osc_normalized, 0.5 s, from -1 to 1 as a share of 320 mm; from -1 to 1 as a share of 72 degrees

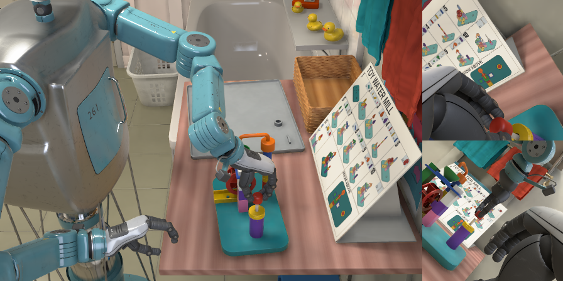R 310 -205 98, 60 30 -74, 66 34 67, 36, tips 15 21 125, 21 72 125, 5 73 126. L 507 -74 147, 0 0 -100, -89 -47 0, 16, tips 15 -30 124, 21 -62 126, 4 -60 125. Base. Camera 578 -925 930, -16 79 -59, 98 18 -4

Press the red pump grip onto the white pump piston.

[0.000, 0.000, 0.000, 0.000, 0.000, 0.000, 0.25, 0.000, 0.000, 0.000, 0.000, 0.000, 0.000, 0.000, 0.000, 0.000, -0.001, 0.002, -0.021, -0.015, 0.002, 0.000, 0.98, 0.003, -0.009, -0.005, 0.000, 0.006, -0.002, 0.000, 0.000, 0.000, 0.000, 0.000, 0.000]
